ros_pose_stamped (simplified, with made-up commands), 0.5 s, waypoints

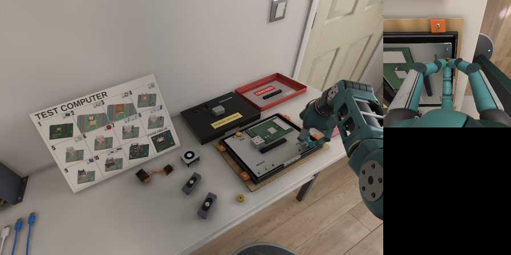R 411 35 50, -1 0 -100, -95 -30 1, 4, tips 0 -11 153, 8 5 152, -9 5 152. Base. Camera -113 183 559, 65 36 -67, 37 -92 -13
pose: {position: {x: 0.4105, y: 0.0348, z: 0.0496}, orientation: {x: 0.806, y: -0.592, z: -0.001, w: 0.004}}
gripper: {position: 0.0037}
thumb: {thumb_x: 0.0000, thumb_y: -0.0107, thumb_z: 0.1526}
index: {index_x: 0.0083, index_y: 0.0048, index_z: 0.1520}
middle: {middle_x: -0.0087, middle_y: 0.0050, middle_z: 0.1521}
base: {forward: 0.0000, left: 0.0000, turn_left: 0.000}

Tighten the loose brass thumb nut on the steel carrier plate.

pose: {position: {x: 0.4099, y: 0.0348, z: 0.0555}, orientation: {x: 0.921, y: -0.391, z: -0.001, w: 0.001}}
gripper: {position: 0.0051}
thumb: {thumb_x: 0.0000, thumb_y: -0.0106, thumb_z: 0.1525}
index: {index_x: 0.0101, index_y: 0.0058, index_z: 0.1528}
middle: {middle_x: -0.0104, middle_y: 0.0055, middle_z: 0.1531}
base: {forward: -0.0002, left: 0.0000, turn_left: 0.000}
